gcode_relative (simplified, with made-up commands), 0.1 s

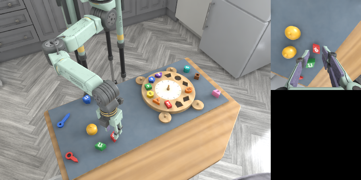R 776 -207 78, 0 1 -100, 85 53 0, 40. Base. Camera 1205 -324 838, -58 31 -75, 47 88 0

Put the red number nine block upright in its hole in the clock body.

G4 P0
